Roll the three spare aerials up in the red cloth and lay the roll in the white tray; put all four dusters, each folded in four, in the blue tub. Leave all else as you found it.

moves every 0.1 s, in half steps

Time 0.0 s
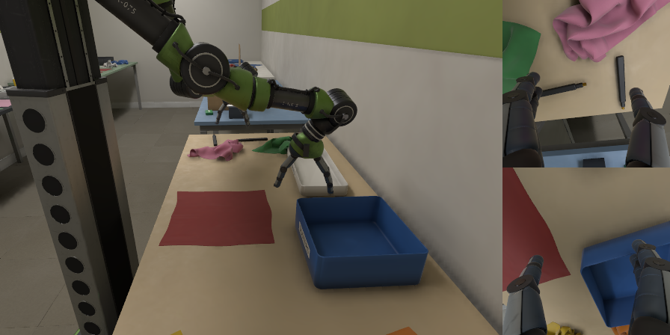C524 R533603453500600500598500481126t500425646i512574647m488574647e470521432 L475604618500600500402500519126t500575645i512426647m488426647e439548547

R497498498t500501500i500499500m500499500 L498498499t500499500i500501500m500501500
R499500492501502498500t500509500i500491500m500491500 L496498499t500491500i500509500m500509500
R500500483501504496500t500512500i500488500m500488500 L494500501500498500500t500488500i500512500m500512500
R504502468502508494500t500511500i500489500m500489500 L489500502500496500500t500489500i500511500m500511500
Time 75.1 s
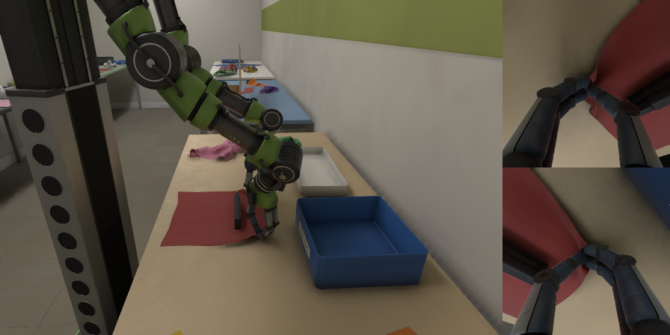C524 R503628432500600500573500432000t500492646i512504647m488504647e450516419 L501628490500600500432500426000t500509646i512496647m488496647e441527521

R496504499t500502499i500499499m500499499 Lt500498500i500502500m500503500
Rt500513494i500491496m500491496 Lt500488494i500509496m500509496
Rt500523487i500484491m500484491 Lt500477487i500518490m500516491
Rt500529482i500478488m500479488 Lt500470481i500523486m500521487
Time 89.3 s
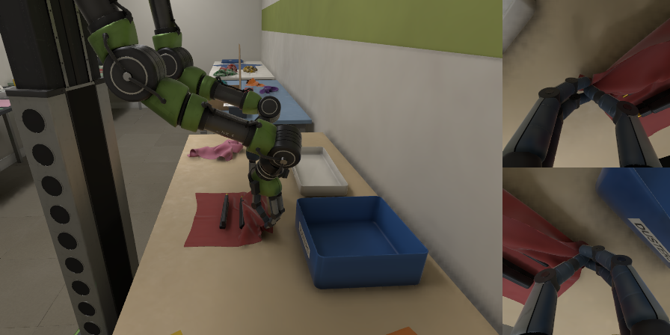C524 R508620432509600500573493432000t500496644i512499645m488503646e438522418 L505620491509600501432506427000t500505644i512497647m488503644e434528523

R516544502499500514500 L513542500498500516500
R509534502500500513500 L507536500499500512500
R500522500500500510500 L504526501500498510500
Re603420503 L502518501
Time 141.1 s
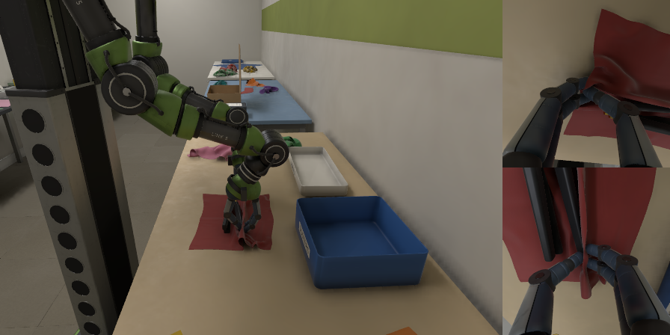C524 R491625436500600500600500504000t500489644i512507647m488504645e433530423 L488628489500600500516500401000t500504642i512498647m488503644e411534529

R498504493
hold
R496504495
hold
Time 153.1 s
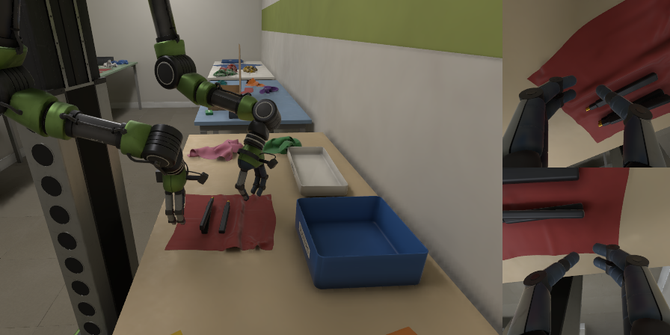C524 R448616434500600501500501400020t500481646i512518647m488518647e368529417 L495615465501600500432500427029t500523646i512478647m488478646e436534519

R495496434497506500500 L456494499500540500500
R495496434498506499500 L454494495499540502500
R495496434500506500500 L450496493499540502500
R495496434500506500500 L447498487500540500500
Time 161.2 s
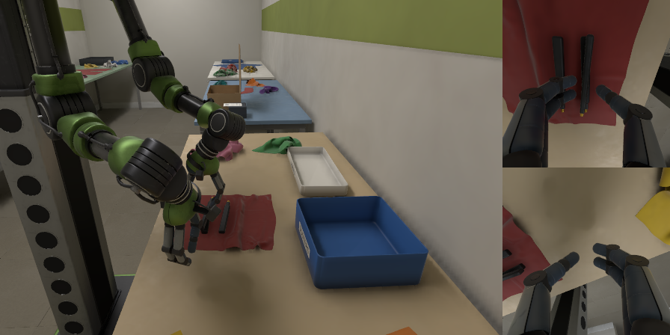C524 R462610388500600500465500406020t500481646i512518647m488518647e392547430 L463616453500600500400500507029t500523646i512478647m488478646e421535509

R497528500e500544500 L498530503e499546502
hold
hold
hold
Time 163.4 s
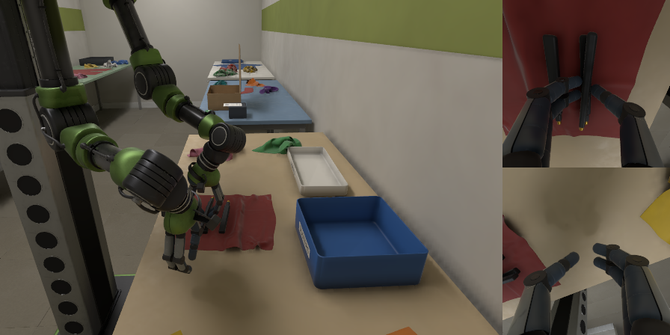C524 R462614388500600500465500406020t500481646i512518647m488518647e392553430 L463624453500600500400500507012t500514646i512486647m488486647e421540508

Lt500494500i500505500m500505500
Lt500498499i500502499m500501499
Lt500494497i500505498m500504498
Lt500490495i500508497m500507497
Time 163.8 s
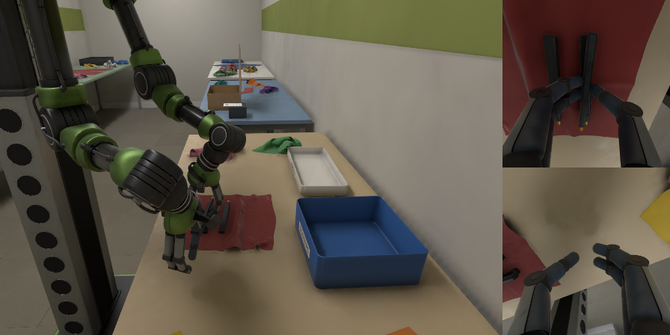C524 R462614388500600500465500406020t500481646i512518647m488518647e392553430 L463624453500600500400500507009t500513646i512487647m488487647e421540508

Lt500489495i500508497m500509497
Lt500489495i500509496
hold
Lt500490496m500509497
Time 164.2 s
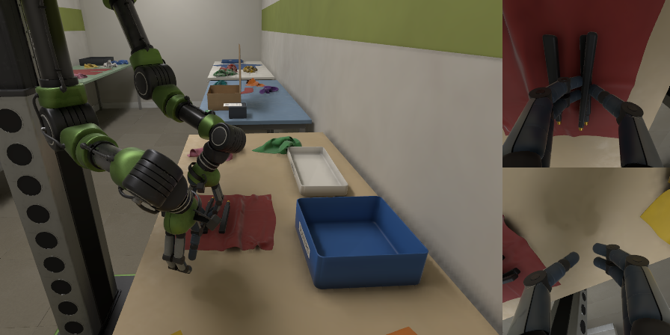C524 R462614388500600500465500406020t500481646i512518647m488518647e392553430 L463624453500600500400500507007t500512645i512488647m488487647e421540508

hold
hold
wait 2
L499498504
hold
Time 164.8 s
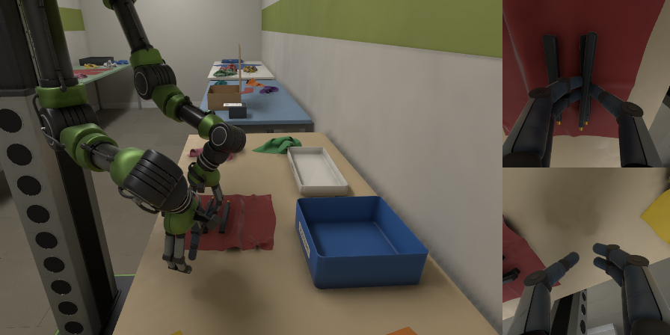C524 R462614388500600500465500406020t500481646i512518647m488518647e392553430 L464624453500600500400500507007t500512645i512488646m488487647e421540508

hold
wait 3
L499498502
L499496502
L499494502500498500500
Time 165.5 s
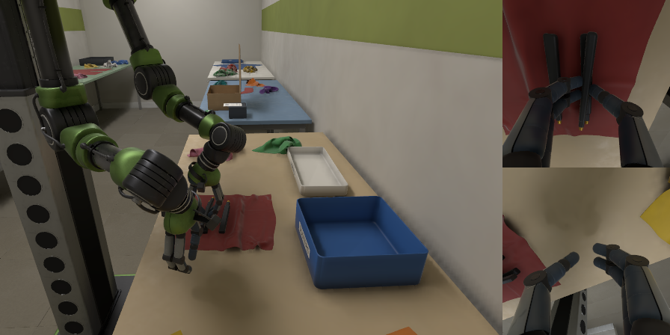C524 R462614388500600500465500406020t500481646i512518647m488518647e392553430 L464624453500600500400500507007t500512645i512488646m488487647e421540508

L502494501500496500500
L503496502
L506496502500494500500
L508498503500494500500
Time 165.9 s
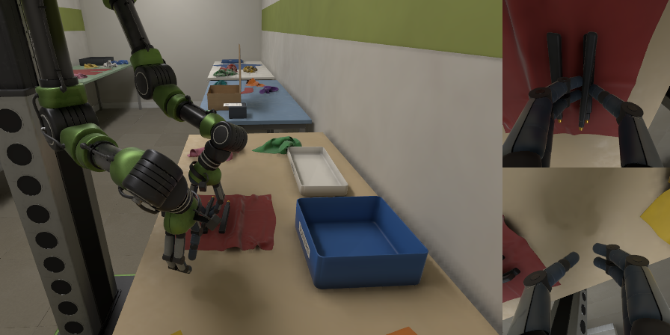C524 R462614388500600500465500406020t500481646i512518647m488518647e392553430 L464623453500600500400500505007t500512645i512488646m488487647e422540508

L508498503500494500500m500510496
L508498503500494500500
L508498503
L509498502500494500500
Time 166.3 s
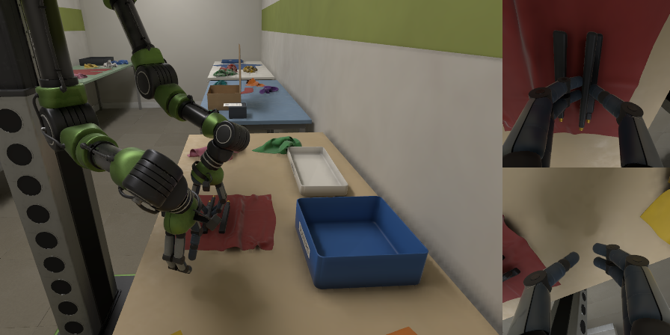C524 R462614388500600500465500406020t500481646i512518647m488518647e392553430 L466623454500600500400500502007t500512645i512488646m488487647e423540508

L508500503
L506504502
L503506502498498499500
L499506502
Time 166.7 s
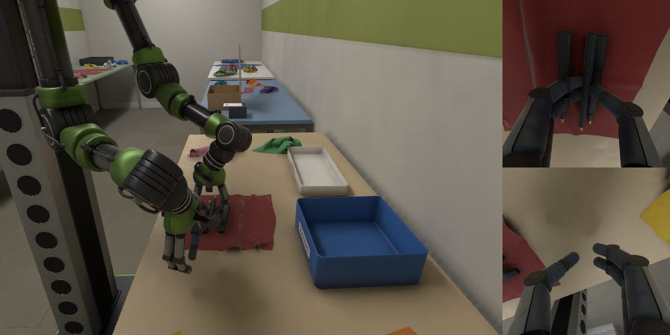C524 R462614388500600500465500406020t500481646i512518647m488518647e392553430 L467624454500600500400500500007t500512645i512488646m488487647e424539508

L498506503
hold
hold
hold
hold
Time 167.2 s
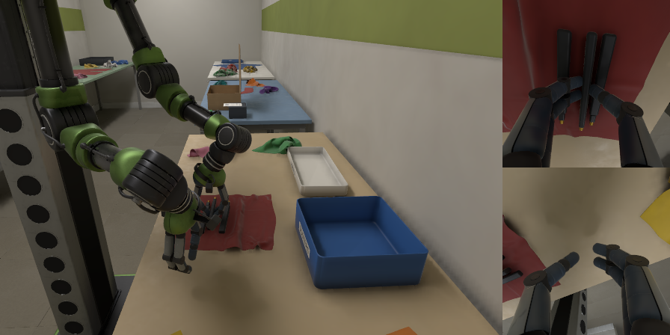C524 R462614388500600500465500406020t500481646i512518647m488518647e392553430 L467625454500600500400500500007t500512645i512488646m488487647e424539508

hold
L497498500
hold
L494500501
hold
L494500501
L494498501
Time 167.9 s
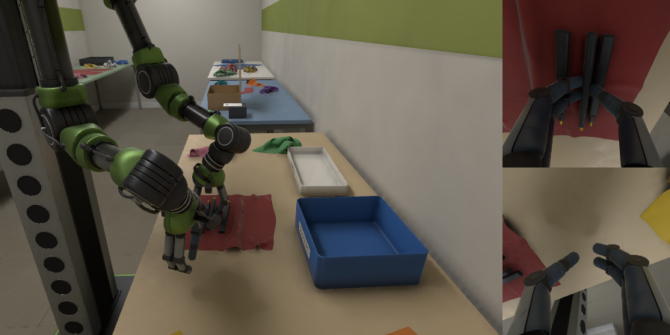C524 R462614388500600500465500406020t500481646i512518647m488518647e392553430 L467625454500600500400500500007t500512645i512488646m488487647e424539508

L494498501500502500500
hold
L496500502
hold
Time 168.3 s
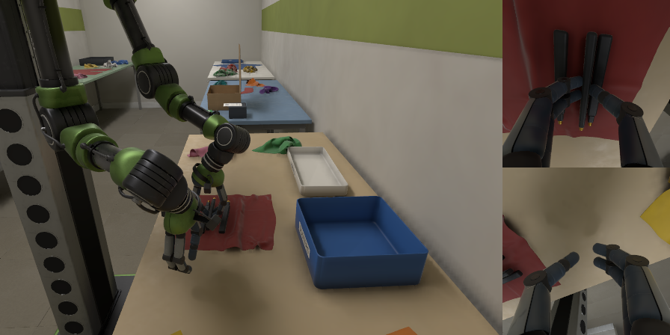C524 R462614388500600500465500406020t500481646i512518647m488518647e392553430 L466625454500600500400500500007t500512645i512488646m488487647e423539508

hold
hold
hold
Lt500493498i500507498m500508497
Lt500498499i500502499m500503499
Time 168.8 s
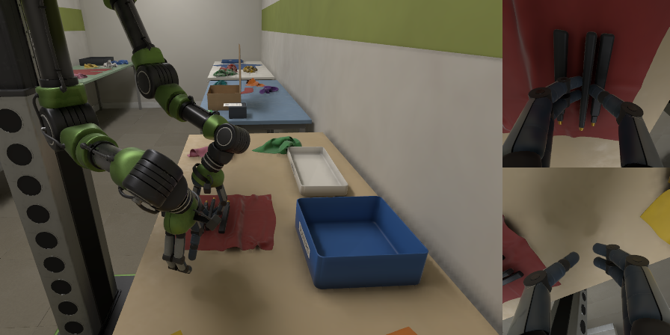C524 R462614388500600500465500406020t500481646i512518647m488518647e392553430 L466625454500600500400500500007t500512645i512487647m488487647e423540508

Lt500501500i500499500m500499500
Lt500502500i500498500m500498500
Lt500503500i500497500m500496500
Lt500504500i500496500m500496500
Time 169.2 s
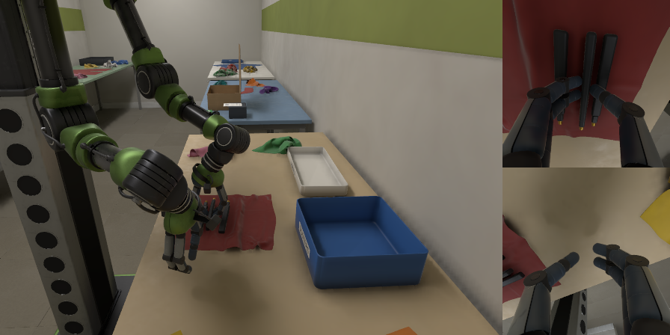C524 R462614388500600500465500406020t500481646i512518647m488518647e392553430 L466625454500600500400500500012t500514645i512485647m488485647e423540508

Lt500510500i500492500m500492500
Li500494500m500494500
Lt500506500
hold
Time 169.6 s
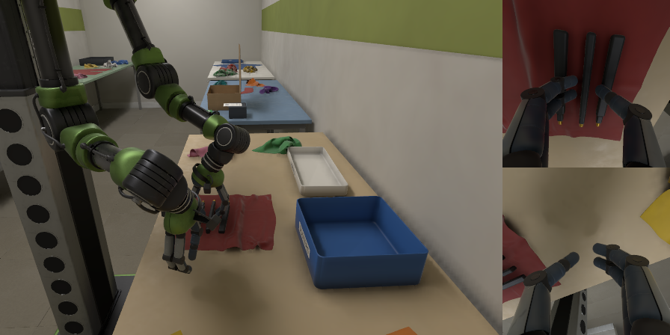C524 R462614388500600500465500406020t500481646i512518647m488518647e392553430 L466625454500600500400500500027t500523645i512479647m488478647e423540508

hold
hold
L499490502
L499484502
L506476502
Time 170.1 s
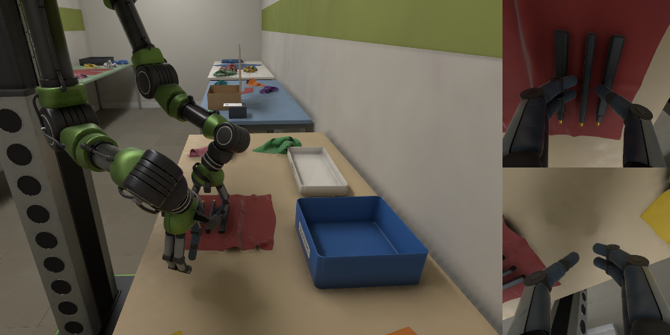C524 R462614388500600500465500406020t500481646i512518647m488518647e392553430 L466624454500600500400500500028t500523645i512478647m488478647e423540508

L516476505500502500500
L532482504500504500500
L545490507500506500500
L548496506500508500500
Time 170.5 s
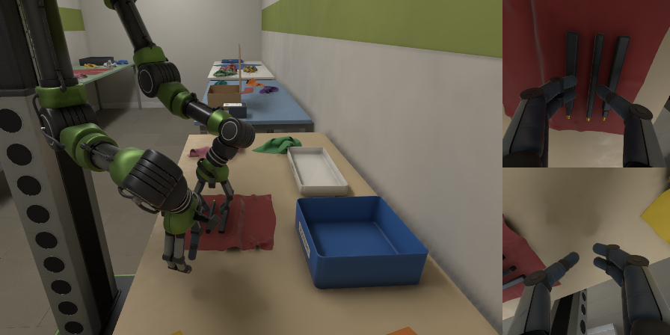C524 R462614388500600500465500406020t500481646i512518647m488518647e392553430 L471621454500600500400500502028t500523645i512478647m488478647e426538507

L544500505
L529506504500506500500
R498498503 L516510505
L505508504
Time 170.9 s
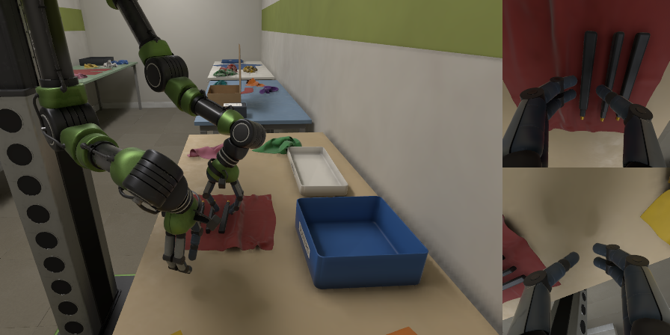C524 R462614388500600500465500406020t500481646i512518647m488518647e392553430 L477622455500600500400500506028t500523645i512478647m488478647e432533504

L500504503
hold
hold
hold
L499502502t500497499i500502499m500503499
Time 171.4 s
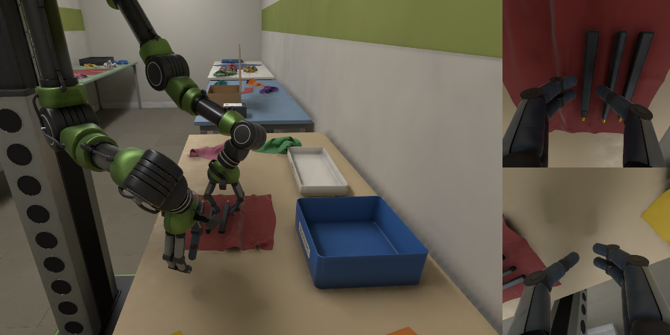C524 R462614388500600500465500406020t500481646i512518647m488518647e392553430 L477623455500600500400500506028t500523645i512478647m488478647e433533504

L497506500t500491497i500508498m500508498
L497512500t500496499i500503499m500503499
L496514502t500491497i500508498m500508498
L498516503t500503502i500498501m500498501
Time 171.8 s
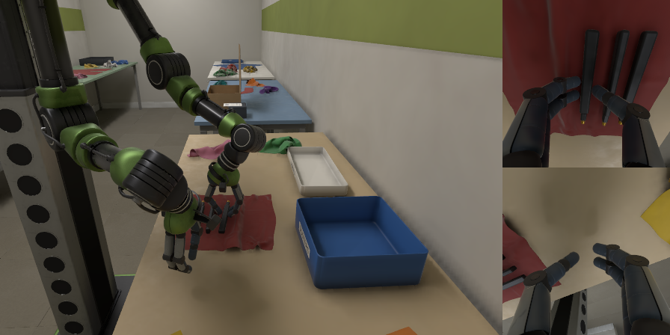C524 R462614388500600500465500406020t500481646i512518647m488518647e392553430 L477625455500600500400500506014t500515643i512485645m488484645e434532503

L499516502i500497501
L499514502
L499510502
L496506502
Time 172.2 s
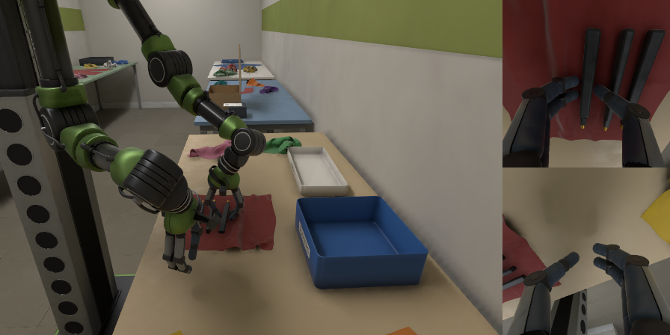C524 R462614388500600500465500406020t500481646i512518647m488518647e392553430 L477627455500600500400500506022t500520646i512481646m488481646e436530501

hold
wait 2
Lt500496500i500503500m500504500
Lt500495500i500504500m500505500
Lt500495500i500504500
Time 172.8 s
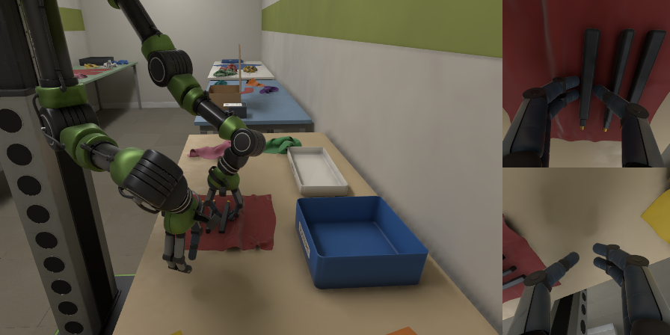C524 R462614388500600500465500406020t500481646i512518647m488518647e392553430 L477628455500600500400500506018t500518646i512483646m488483647e436529501

Lt500495500i500504500m500505500
Lt500499500i500501500m500501500
Lt500494498i500504499m500505499
Lt500489495i500508497m500509496
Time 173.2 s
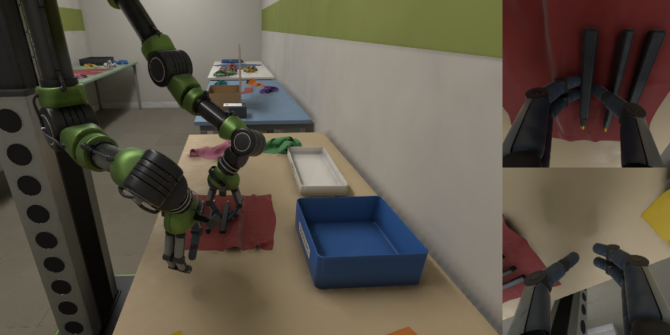C524 R462614388500600500465500406020t500481646i512518647m488518647e392553430 L477628455500600500400500506015t500516646i512484647m488485647e436529501

Lt500486494i500510496m500511496
hold
hold
L499494502
L499488502
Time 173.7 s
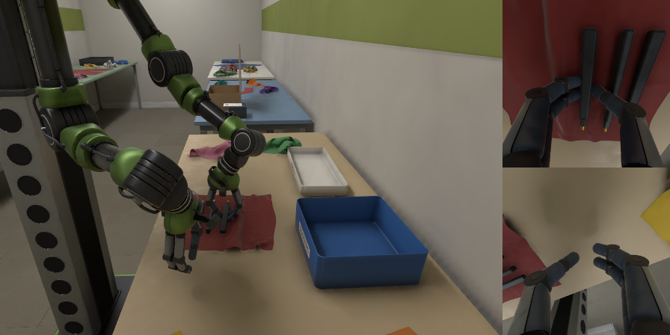C524 R462614388500600500465500406020t500481646i512518647m488518647e392553430 L477628455500600500400500506013t500515645i512484646m488485647e436529501

L498480503500498500500
L496474502
L490470503
L486468502
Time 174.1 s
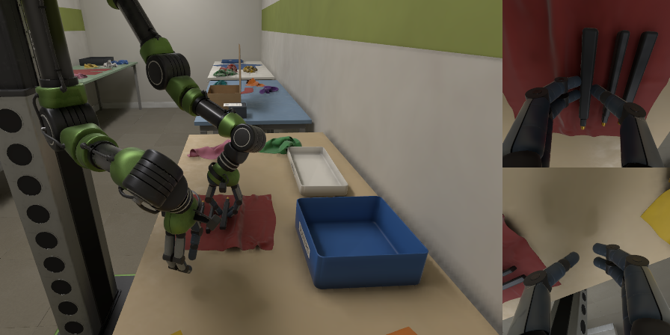C524 R462614388500600500465500406020t500481646i512518647m488518647e392553430 L477624455500600500400500505013t500515645i512484646m488485647e433532503

L473476502500498500500
L462484501500496500500
L452494501500496500500
L450496500500496500500
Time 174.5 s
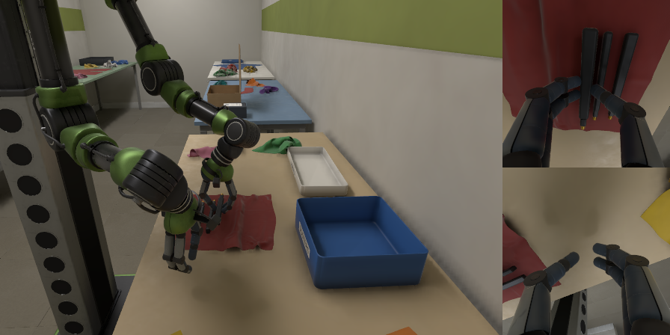C524 R462614388500600500465500406020t500481646i512518647m488518647e392553430 L472621455500600500400500503013t500515645i512484646m488485647e427537507

L450498500500496500500
L450498500500496500500
L452500501500496500500
L457500500500496500500
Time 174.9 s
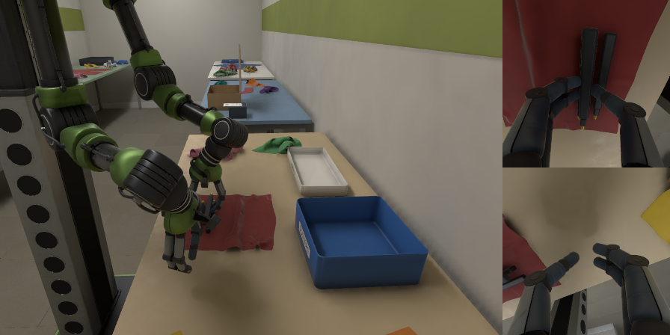C524 R462614388500600500465500406020t500481646i512518647m488518647e392553430 L464621454500600500400500501013t500515645i512484646m488485647e420542510

L467504500
L476510502
L484514501
L492512501
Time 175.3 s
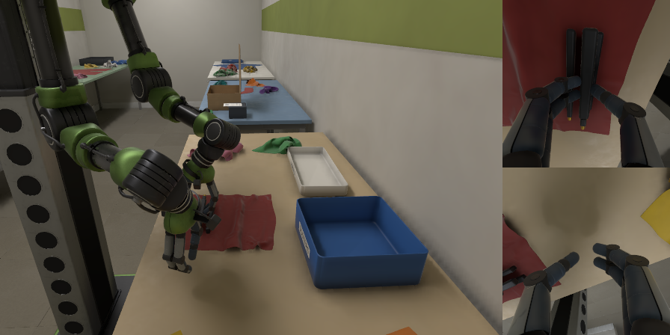C524 R462614388500600500465500406020t500481646i512518647m488518647e392553430 L459622454500600500400500500013t500515645i512484646m488485647e417543512

L494508501
hold
hold
hold
hold
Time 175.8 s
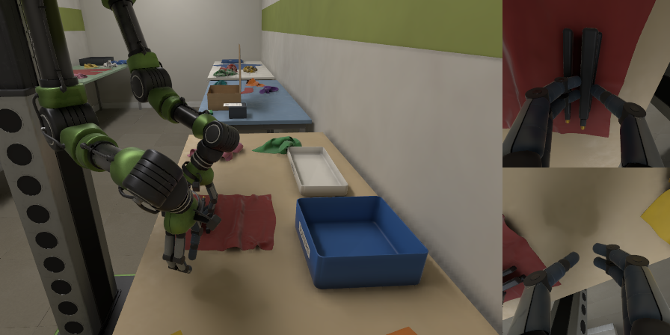C524 R462614388500600500465500406020t500481646i512518647m488518647e392553430 L459624454500600500400500500013t500515645i512484646m488485647e417543512

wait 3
L496498502
L496500502
L494500501500502500500
L494500501
L494500501498504499500
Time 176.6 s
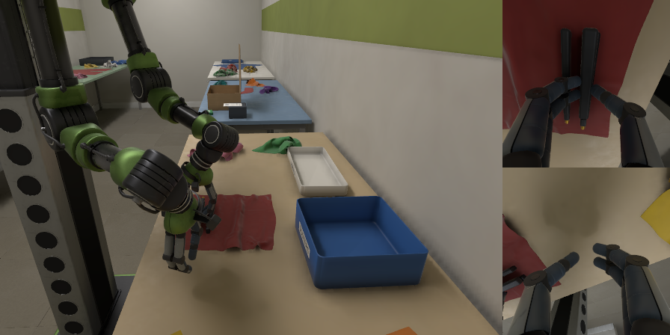C524 R462614388500600500465500406020t500481646i512518647m488518647e392553430 L458624454500600500400500501013t500515645i512484646m488485647e417543512

hold
L495500504
L496502502500502500500
L496504502
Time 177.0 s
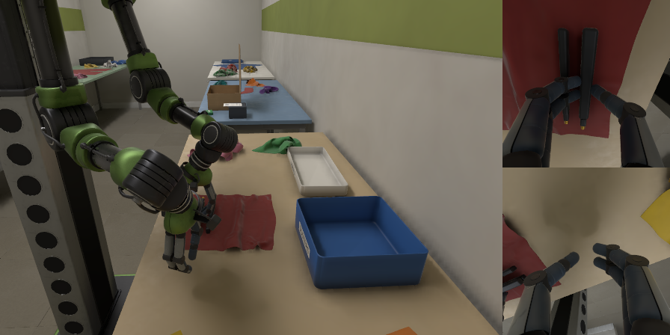C524 R462614388500600500465500406020t500481646i512518647m488518647e392553430 L458624454500600500400500502013t500515645i512484646m488485647e416544512

hold
L497502500
L499502502
hold
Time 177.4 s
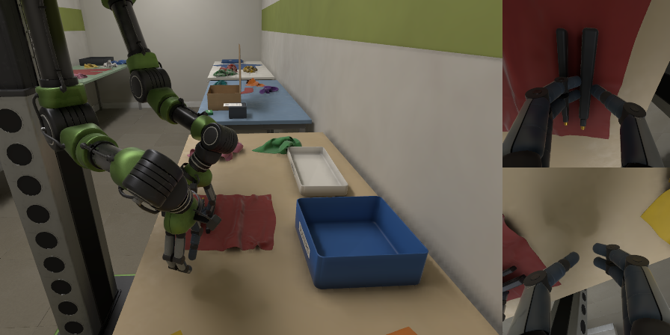C524 R462614388500600500465500406020t500481646i512518647m488518647e392553430 L458625454500600500400500503013t500515645i512484646m488485647e416543512

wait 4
Lt500491497i500507498m500508498
Lt500497499i500502499m500503499
Lt500501500i500499500m500499500
Lt500502500i500498500m500498500
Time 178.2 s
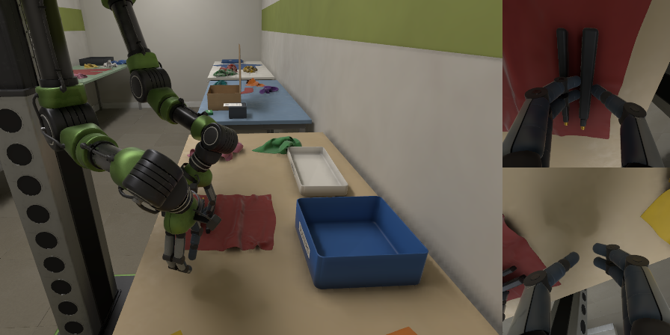C524 R462614388500600500465500406020t500481646i512518647m488518647e392553430 L458625454500600500400500502015t500516645i512484646m488484647e416543512

Lt500502500i500498500m500498500
hold
hold
Lt500501500i500501500m500499500
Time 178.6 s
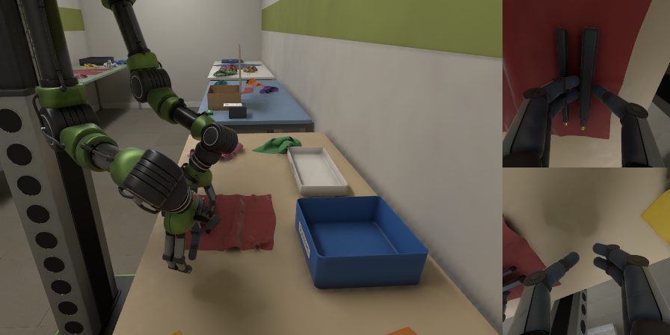C524 R462614388500600500465500406020t500481646i512518647m488518647e392553430 L458625454500600500400500502019t500518645i512482646m488482647e416543512

hold
Lt500501500i500501500
Li500499500
Li500499500
hold
